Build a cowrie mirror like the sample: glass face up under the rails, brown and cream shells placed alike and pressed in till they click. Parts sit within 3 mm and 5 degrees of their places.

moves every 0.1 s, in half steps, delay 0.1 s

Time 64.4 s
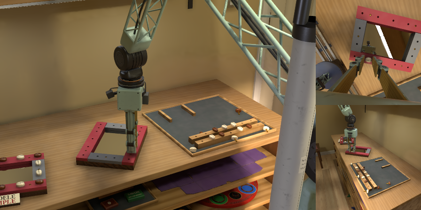C526 R478713605500600500507500600025e518529555

R500500500
hold
R500500500500502500496
R500500500500506500500
R500500500500508500500
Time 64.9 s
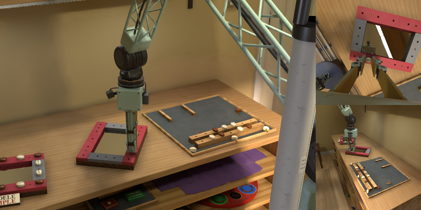C526 R478713605500600500509500600024e518529555

R500500500500510500500
R500500500500510500500
hold
R500500500500502500510
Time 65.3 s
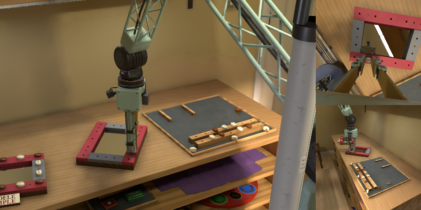C526 R478713605500600500515500599024e518529555

R500500500500500500508
hold
hold
hold
